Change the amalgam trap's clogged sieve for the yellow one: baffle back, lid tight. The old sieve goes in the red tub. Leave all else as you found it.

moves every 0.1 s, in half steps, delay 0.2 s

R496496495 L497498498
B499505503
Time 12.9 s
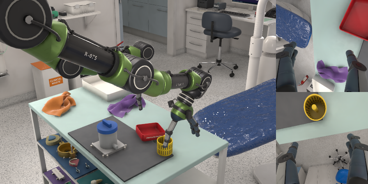C524 R539669517500600500584500554126t500425646i512574647m488574647e494584470 L515663597540588526426548453126t500575645i512426647m488426647e432600543

B496517511
B492530520
B490538526
B491538526
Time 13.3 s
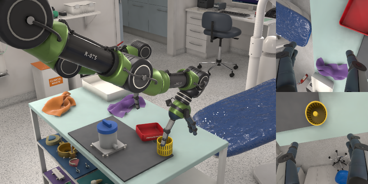C524 R535669522499600500583500556126t500425646i512574647m488574647e492583474 L509663601539588527427548451126t500575645i512426647m488426647e428600546

B493530519
B496514509
hold
R515502476
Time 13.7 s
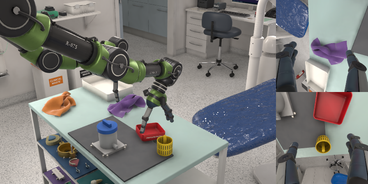C524 R516668545501600499579500561126t500425646i512574647m488574647e478584491 L484663622539588528431548446126t500575645i512426647m488426647e410600559

hold
L495498504
hold
hold
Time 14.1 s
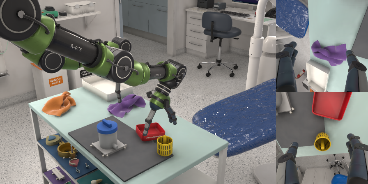C524 R520669540499600500579501561126t500425646i512574647m488574647e479583491 L489662617537588530430548447126t500575645i512426647m488426647e410600559

hold
hold
hold
hold
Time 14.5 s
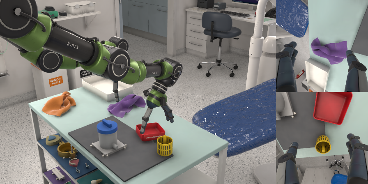C524 R517669544500600499579500561126t500425646i512574647m488574647e478583492 L486663621538588529431548446126t500575645i512426647m488426647e409600559

hold
hold
R506494506504510491500t500507500i500493500m500493500 L504488491499488494500t500492500i500508500m500508500
R521492516506522483500t500512500i500488500m500488500 L513478475498474489500t500488500i500512500m500512500
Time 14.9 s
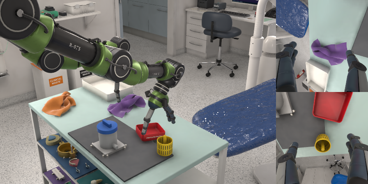C524 R519669542500600500579500561126t500425646i512574647m488574647e478583492 L488663619538588529430548446126t500575645i512426647m488426647e410600559

R538482522510546473500t500511500i500489500m500489500 L525466450494456484500t500489500i500511500m500511500
R546472520512566467500t500511499i500490499m500490499 L528458427489440481500t500489500i500510500m500510500
R543468511512582467500t500511500i500489500m500489500 L521458404481430481500t500492501i500506501m500506501
R532466502513588473500t500511500i500489500m500489500 L506464387475428484500t500498500i500502500m500502500
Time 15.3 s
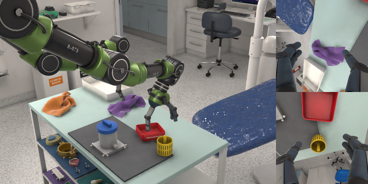C524 R523667546511599503588489546108t500437646i512562647m488562647e477586490 L490659615538586534445551434108t500563646i512438647m488438647e409602557

R516466494514592478500t500512500i500488500m500488500 L487474380470432491500t500495500i500504500m500504500
R500470486516592486500t500511500i500489500m500489500 L473484378467440496500t500481501i500515501m500515501
R485474476518594495500t500503500i500498500m500498500 L462492381467446500500t500498500i500501500m500501500
R468478468518594502500t500515498i500489499m500489499 L457496382466452504500t500505499
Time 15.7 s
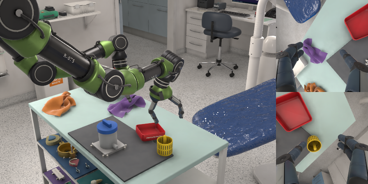C524 R529661546529596498595471487077t500452646i512547647m488547647e471598481 L491653593529589535487540409089t500553647i512446647m488446647e403610546

R452482460519594512500t500501500i500499500m500499500 L450500385467458507500
R435484456519592519500t500515498i500488499m500488499 L446500387467462510500t500505499i500497499m500497499
R421484452520590527500t500497500i500500501m500500501 L440502390468466513500
R413484454520584532500i500501500m500501500 L436500392469470516500
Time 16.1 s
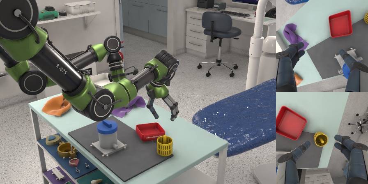C524 R524658541523597494577478440064t500460645i512541647m488541647e465607473 L484653575519595525509524403095t500557646i512444647m488444647e397614540

R422486462517566530500t500494501 L434500396469472518500
R441488474512544522500i500502500m500502500 L436498404472476518500
R465492485506524513500 L446498425479482515500
L460498448484488511500
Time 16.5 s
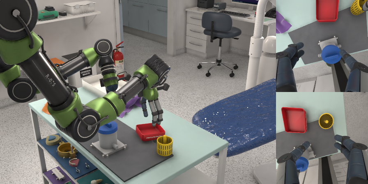C524 R510655534504600498543497410065t500458645i512541647m488541647e455616461 L473653555507599510526508404096t500557646i512444647m488444647e389619534

L476498470490492508500
hold
hold
hold
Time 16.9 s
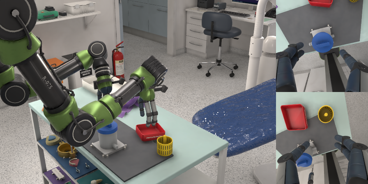C524 R507655533500600500536500407066t500458646i512541647m488541647e452618458 L467652546500600501533501406096t500557646i512444647m488444647e384621531

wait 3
R497498498
L497498498
hold
hold
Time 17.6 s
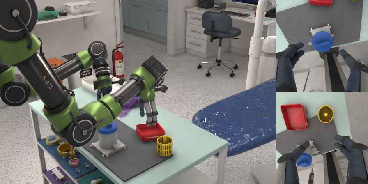C524 R507655532500600500536500407066t500458646i512541647m488541647e452618458 L466653546500600500533500406096t500557646i512444647m488444647e384621531

hold
hold
L498516499
L498532499
L497548498499500497500
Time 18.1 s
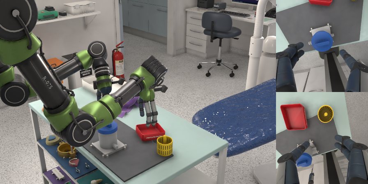C524 R507655532500600500536500407066t500458646i512541647m488541647e452618457 L466652546500600500533500406096t500557646i512444647m488444647e384621530

L497552498
L497554498
L498554499
L498548499
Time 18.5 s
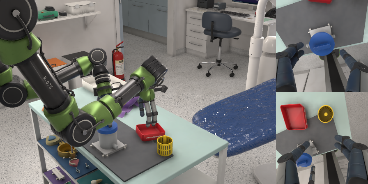C524 R507655532500600500536500407066t500458646i512541647m488541647e452618457 L466661546500600500533500406096t500557646i512444647m488444647e382622530

L498540499
L498526499
hold
hold
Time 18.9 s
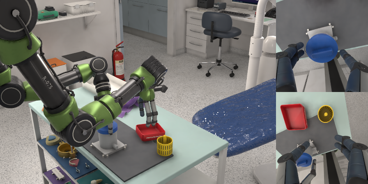C524 R507655532500600500536500407066t500458646i512541647m488541647e452618457 L466669546500600500533500406096t500557646i512444647m488444647e380622529

hold
Lt500496500i500504500m500504500
hold
Lt500495500i500505500m500505500
Lt500495500i500505500m500505500
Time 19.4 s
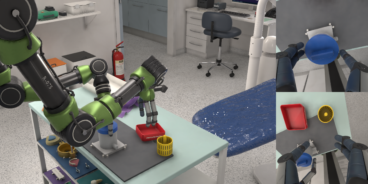C524 R507655532500600500536500407066t500458646i512541647m488541647e452618458 L466670546501600500533500406091t500555646i512446647m488446647e380622529

Lt500495500i500505500m500505500
Lt500495500i500505500m500505500
Lt500501500i500505500m500505500
Lt500499500i500501500m500501500
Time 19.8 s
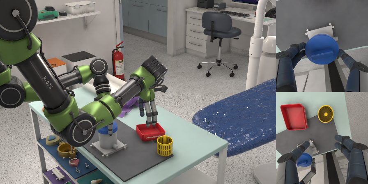C524 R507655532500600500536500407066t500458646i512541647m488541647e452618458 L466670545501600500533500406082t500550646i512451647m488451647e380622529

Lt500485499i500510500m500510500
Lt500470496i500521498m500521498
Lt500460491i500530496m500529496
Lt500462492m500529496
Lt500461491i500532495m500532495
hold
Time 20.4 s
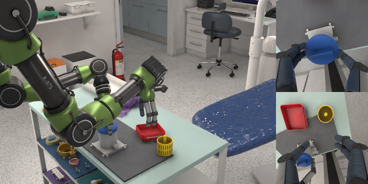C524 R507655532500600500536500407066t500458646i512541647m488541647e452618457 L466670545501600500533500406077t500547645i512453647m488453647e380622529

hold
L500498500500492500500
L501498503500482500500
L501498503500466500500
L499498502498450499500
L499498502498432499500
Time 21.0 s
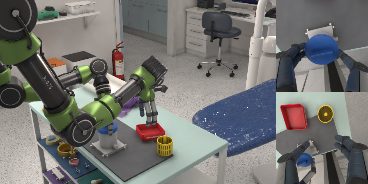C524 R507655532500600500536500407066t500458646i512541647m488541647e452618457 L466670545500600500536500407077t500547645i512453647m488453647e380622529

L499498502500416500500
L499498502501406498500
L499498502501402498500
L499496502501404498500
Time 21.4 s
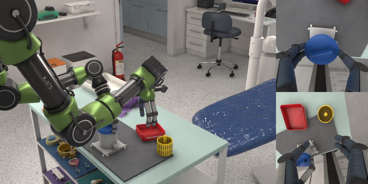C524 R507655532500600500536500407066t500458646i512541647m488541647e452618458 L466670545499600500567500426077t500547645i512453646m488453647e375623527

L497496501501410498500
L497498501501426498500
L497498501501446498500
L497498501501468498500
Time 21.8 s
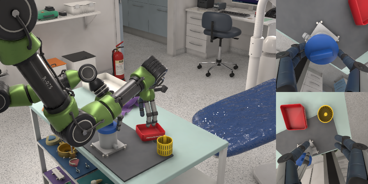C524 R507655532500600500536500407066t500458646i512541647m488541647e452618458 L467670545499600500596501474077t500547645i512453647m488453647e368624523

hold
hold
hold
hold
